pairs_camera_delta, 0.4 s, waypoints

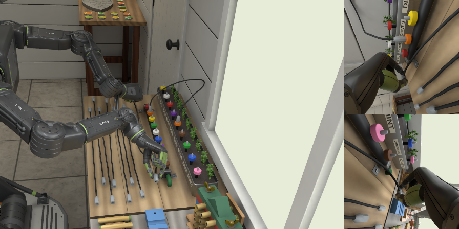R -55 206 1316, 4 98 -20, 100 -2 7, 2, tips 15 35 124, 16 58 125, 7 44 67, -9 40 59, -21 40 53. L -174 -63 1739, -15 20 97, -98 10 -18, 1, tips 15 -35 124, 16 -59 126, 7 -44 68, -10 -40 60, -21 -39 55. Base. Camera 936, 9 -85 -53

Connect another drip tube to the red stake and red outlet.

R: position x=-19 y=-110 z=+39 rotation rx=+24.2 ry=+16.2 rz=+0.7 grip=-2 thumb thumb_x=+1 thumb_y=+13 thumb_z=-4 index index_x=+1 index_y=-13 index_z=-5 middle middle_x=+0 middle_y=+1 middle_z=-4 ring ring_x=-1 ring_y=+2 ring_z=-3 little little_x=+0 little_y=+1 little_z=-2 | L: position x=-3 y=-61 z=-6 rotation rx=-13.6 ry=-2.4 rz=-18.4 grip=-1 thumb thumb_x=+1 thumb_y=-10 thumb_z=-3 index index_x=+2 index_y=+10 index_z=-3 middle middle_x=+0 middle_y=+0 middle_z=-5 ring ring_x=+0 ring_y=-1 ring_z=-3 little little_x=+0 little_y=-1 little_z=-3 | base forward=+0 left=+0 turn_left=+0.0
